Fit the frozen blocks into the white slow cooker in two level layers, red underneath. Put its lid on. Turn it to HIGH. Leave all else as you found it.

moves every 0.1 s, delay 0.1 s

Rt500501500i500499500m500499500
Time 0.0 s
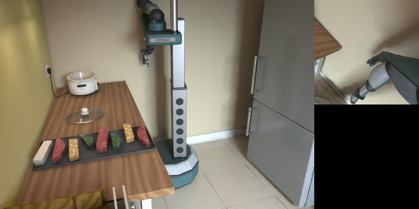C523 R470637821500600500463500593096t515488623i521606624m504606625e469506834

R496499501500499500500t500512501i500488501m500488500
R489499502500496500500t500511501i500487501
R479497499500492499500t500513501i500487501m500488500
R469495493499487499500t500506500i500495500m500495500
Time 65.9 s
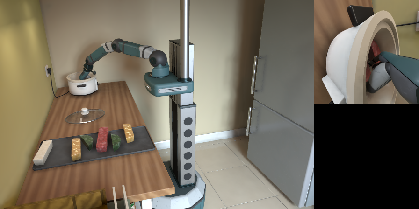C523 R344661773512581557408530477039t516512624i515588625m506544568e430574706

Rt499499500m500500505
Rt499498500i500497500
hold
Rm500500501
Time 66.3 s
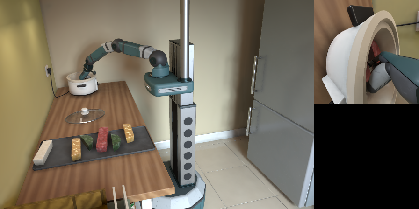C523 R344661773512581557408531477036t515512624i515583625m506544574e430574706

R500498500
R501492500
R500485500
R498479499499502502500
R495481499498506505500
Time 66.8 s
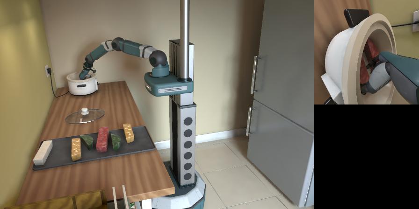C523 R344656773512581557407530477038t515511624i515583625m506544574e430571706

R491489500497510508500
R488496501495513511500t501500500
R487500501495514512500
R487500500495513512500
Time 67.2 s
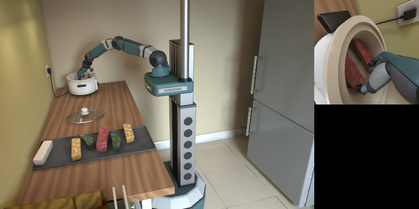C523 R340652773510585551402516491038t515510624i515583625m506544574e431569705

R488499500494513512500
R488499500494513513500
R488500500494512513500
R488501500494512513500
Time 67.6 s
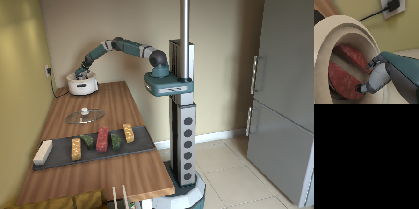C523 R335652773502590543401498510038t515510624i515583625m506544574e430571705

R488500501493511513500
R488501501493511513500
R488503500493510513500
R491507500494509511500
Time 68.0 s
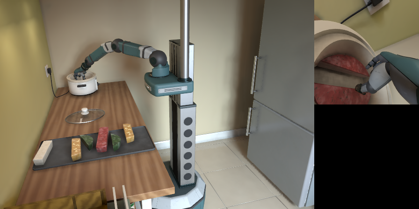C523 R329653774491594534406480528038t515510624i515583625m506544574e430574705

R497513501497505507500
R503514502499502503500
R509510503500501500500
R513503505500501500500
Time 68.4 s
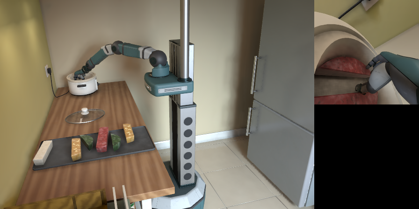C523 R328658774485594531410474535038t515510624i515582625m506544574e429577706

R513500505500502500500t499500500
R510500504
R505500502
Rt498497500
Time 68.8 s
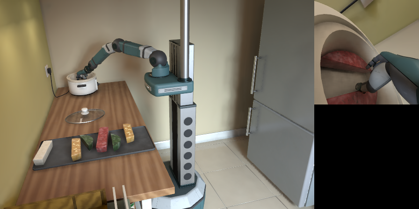C523 R333658775485594531411474537034t517514624i515582625m506544574e431573707

hold
Rt497495500
R501499499t497494500
R499493499
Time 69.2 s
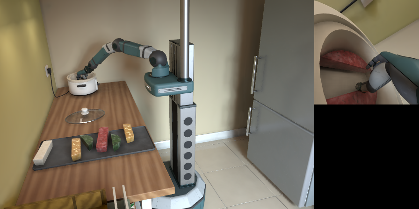C523 R333658776485594531411474537034t516514624i515582625m506544574e431573707

R497484499t497493499
R498470499
R500460498t500499500
R502455495t501503500
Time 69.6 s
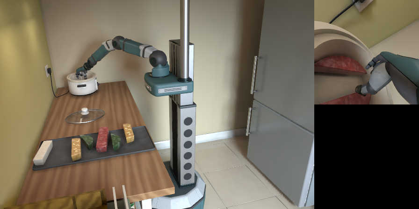C523 R332652776485594531411474537040t514508624i515582625m506544574e431569706

R506461486499500501500
R513476470497500502500
R520490457495500502500t500499500i500502500
R523500451494500502500
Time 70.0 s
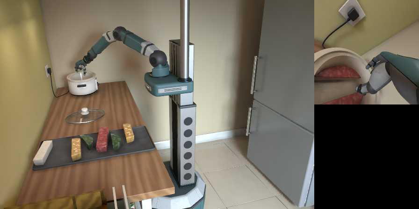C523 R336636766483594529411472537038t515511624i515583625m506544574e435553701

R523505450494501503500
R522506450494500503500
R523506450493500502500
R523506450493500502500
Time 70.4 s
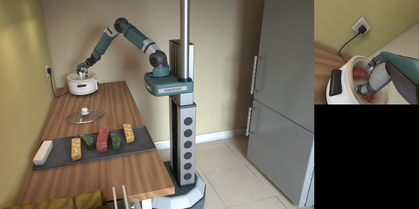C523 R345637744478595521413471540040t515509624i515584625m506544574e440538693

R522507450494499502500
R522507450494499502500
R522506449493498501500
R522506449493498501500
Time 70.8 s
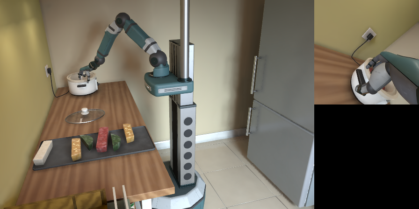C523 R354640723474596512414471541040t515509624i515584625m506544574e444530685

R522506450494498502500
R522506450494497502500
R522506449493497501500
R522506449493497501500
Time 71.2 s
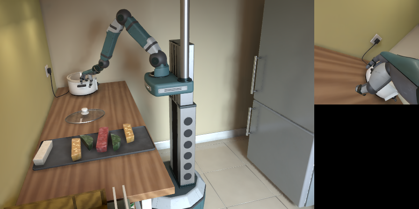C523 R363642701471596503413472541040t515509624i515584625m506544574e447525677

R522506449493496501500
R522506449494495501500
R522506449494495500500
R522506449493495500500
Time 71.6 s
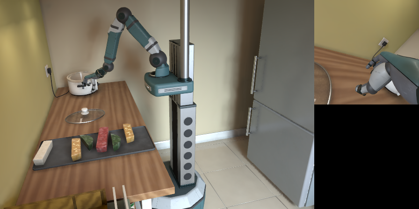C523 R372645679469595492411474538040t515509624i515584625m506544574e448522669

R522506449493494500500
R522506449493493500500
R522506448493493499500
R522506448493493499500
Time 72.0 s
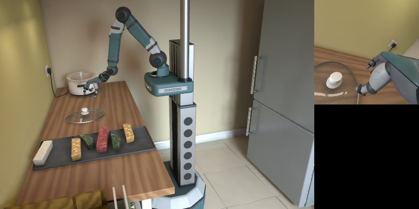C523 R381647657470593480408477532040t515509624i515584625m506544574e449521661

R522506449493492499500
R522507449493492499500
R522506448493491499500
R522506448494491498500
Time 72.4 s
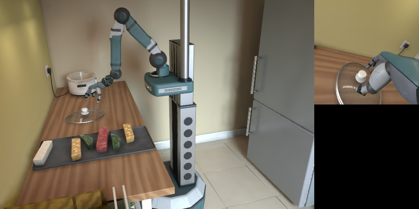C523 R389650635474591468405481524040t515509624i515584625m506544574e448522652

R523506448494491498500
R523506448493491498500
R522506448494491497500
R522506448494491497500
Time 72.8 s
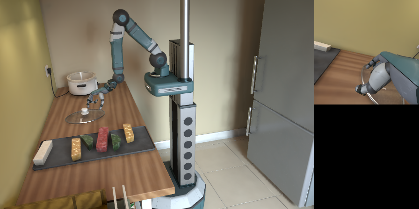C523 R398652613481588457402485512040t515509624i515584625m506544574e447524641

R522506448494491497500
R522506449494491496500
R522506449495491496500
R523505448495491496500
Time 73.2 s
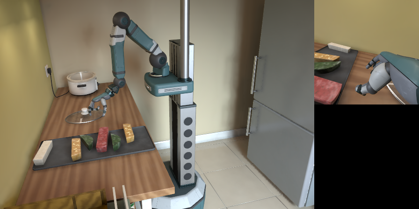C523 R407655591492585448400490500040t515509624i515584625m506544574e449527629

R523505448495492496500
R523506449495493495500
R522506450495493495500
R520505454496494496500
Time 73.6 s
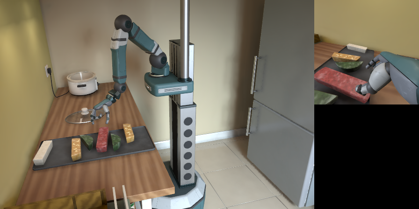C523 R416657569503581442401496489040t515509624i515584625m506544574e453530617

R517504462497495497500
R512503474498497498500
R508502485498498498500
R504500493
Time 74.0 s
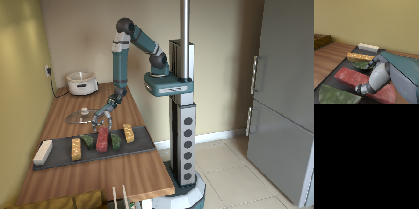C523 R421659555510579439401499483040t515509624i515584625m506544574e457534609

hold
R500499500500500500500
hold
R499502500
R499505500501501498500
